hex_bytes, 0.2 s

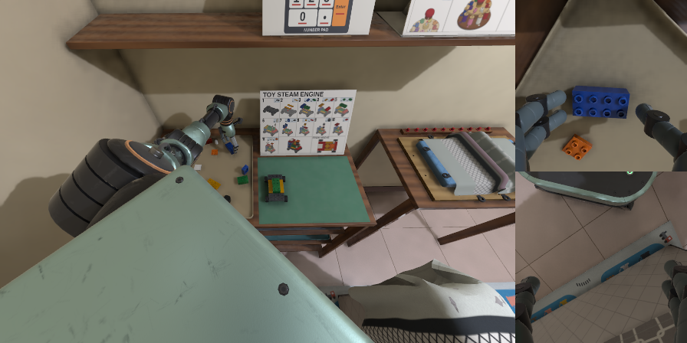R 275 998 -264, 0 100 0, 48 0 87, 126, tips 0 -75 146, 12 74 147, -12 74 147. L -136 715 644, 0 100 0, 59 0 -81, 73, tips 0 46 146, 12 -45 146, -12 -45 146. Base. Head 44 56. Camera 1554, 0 83 56, 100 0 0

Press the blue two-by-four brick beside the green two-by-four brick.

8008008008008008000008008008008008008008008008008018028758008008006AB800800800800800800800800800800800800800800
